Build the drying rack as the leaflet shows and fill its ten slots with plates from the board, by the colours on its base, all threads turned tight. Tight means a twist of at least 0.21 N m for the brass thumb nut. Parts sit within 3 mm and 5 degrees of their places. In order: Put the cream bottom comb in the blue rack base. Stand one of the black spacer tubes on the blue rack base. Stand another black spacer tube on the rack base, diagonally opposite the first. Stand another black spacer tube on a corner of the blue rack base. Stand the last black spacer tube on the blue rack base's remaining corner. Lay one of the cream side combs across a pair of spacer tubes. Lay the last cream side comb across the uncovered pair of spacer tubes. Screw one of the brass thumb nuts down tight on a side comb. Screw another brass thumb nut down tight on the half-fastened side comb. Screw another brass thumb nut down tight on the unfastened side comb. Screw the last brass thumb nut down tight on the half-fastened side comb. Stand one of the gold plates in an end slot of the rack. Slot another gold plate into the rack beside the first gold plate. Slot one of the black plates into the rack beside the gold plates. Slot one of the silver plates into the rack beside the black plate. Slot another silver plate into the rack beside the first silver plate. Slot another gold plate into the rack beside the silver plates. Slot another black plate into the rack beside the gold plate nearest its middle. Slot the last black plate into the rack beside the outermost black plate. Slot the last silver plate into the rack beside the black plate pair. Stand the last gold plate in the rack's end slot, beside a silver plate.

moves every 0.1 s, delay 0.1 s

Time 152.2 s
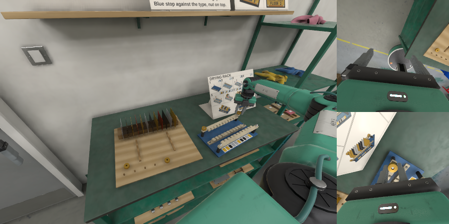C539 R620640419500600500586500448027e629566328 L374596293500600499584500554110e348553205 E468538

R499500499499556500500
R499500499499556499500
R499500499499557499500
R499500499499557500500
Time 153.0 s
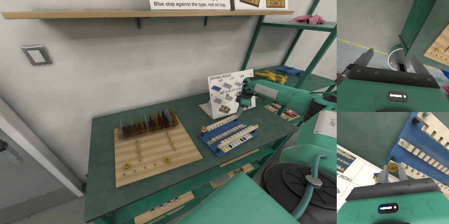C539 R619640420500600500454500411027e629567328 L374596293500600499584500554110e348553205 E468538

R500500499500534500507
R500500499500513500500
R499498499500502500500
R499498498500496500500
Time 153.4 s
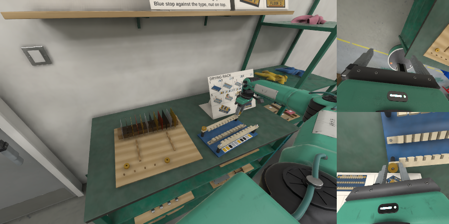C539 R620641419500600500417500445034e629567328 L374596293500600499584500554110e348554205 E468538

R499498498500477500500
R500498499500456500500
R500498499500444500500
R500498499500442500500
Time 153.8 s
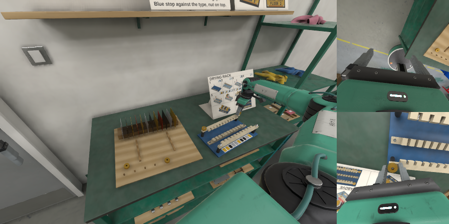C539 R619641419500600499438500422034e629567328 L374596293500600499584500554110e348554205 E468538

R500498498501442500500e499497502 Le501500502
R500498498501442500500
R500498499501442500500
R500499499500442500500
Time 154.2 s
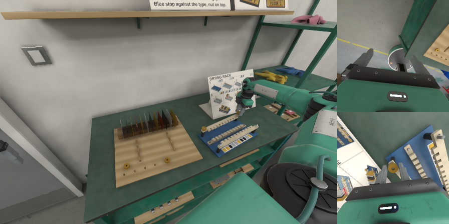C539 R620640419500600500516500401034e629566328 L374596293500600499584500554110e348554205 E468538

R500499499500443500500
R499498498500442501500
R499498498501442501500
R500498498501442500500
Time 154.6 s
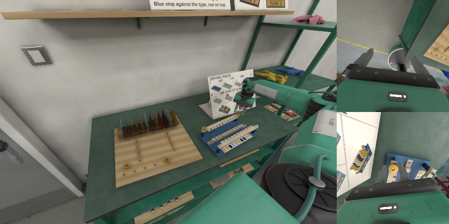C539 R620641419500600499584499446034e629566328 L374596293500600499584500554110e348554205 E468538

R500498499501443500500
R500498499500442500500
R500499499500442500500
R500498499501442500500
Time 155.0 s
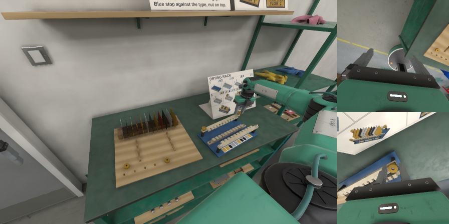C539 R620640419500600499594500535034e629567328 L374596293500600499584500554110e348554205 E468538

R500498498501442500500
R500498498500442500500
R499498499500442500500
R499498499500442501500e498498503
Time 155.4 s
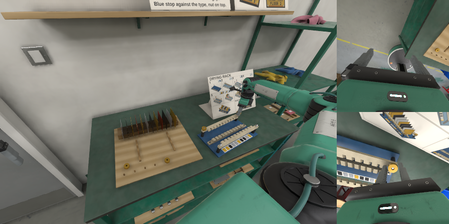C539 R620640419501600499537500593034e629567328 L374596293500600499584500554110e348554205 E468538

R500499498500442501500
R500498498501443500500
R500499498501442500500
R500498499500442500500
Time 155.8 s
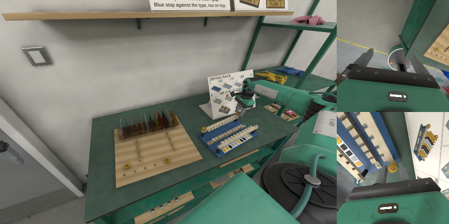C539 R620641419500600500456500590034e629567328 L374597293500600499584500554110e348554205 E468538

R500498499500442500500
R499498499500446500500
R500498499500465500500
hold
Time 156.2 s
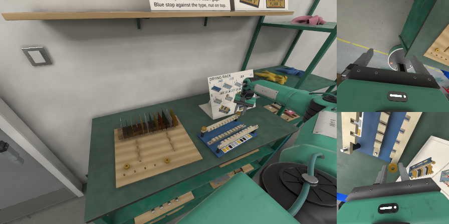C539 R620641419500600499406501533034e629567328 L374597293500600499584500554110e348554205 E468538

hold
R499499498500500500481
hold
hold
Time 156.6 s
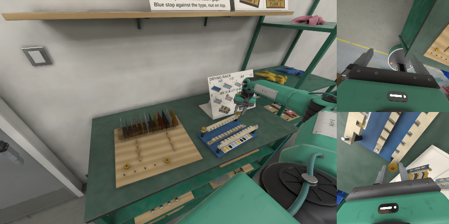C539 R620641419500600499404500528027e629567328 L374597293500600499584500554110e348554205 E468538

hold
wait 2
R500498499500523500500
R500498499500546500500
R500498499500557500500
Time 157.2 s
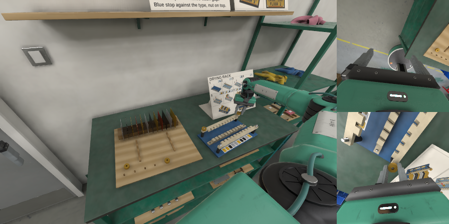C539 R620641419500600499412501547027e629567328 L374597293500600499584500554110e348554205 E468538

R500498499500558499500
R500498499500559499500
R500498499500559500500
R499498498500558500500
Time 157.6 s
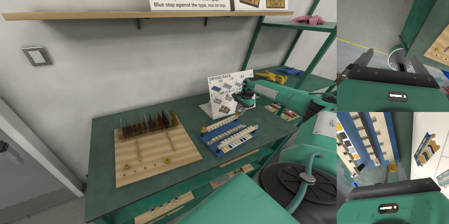C539 R620641419500600499476501597026e629567328 L374597293500600499584500554110e348554205 E468538

R499498498500558500500
R500498499500557499500
R500498499500557499500
R500498499500558500500
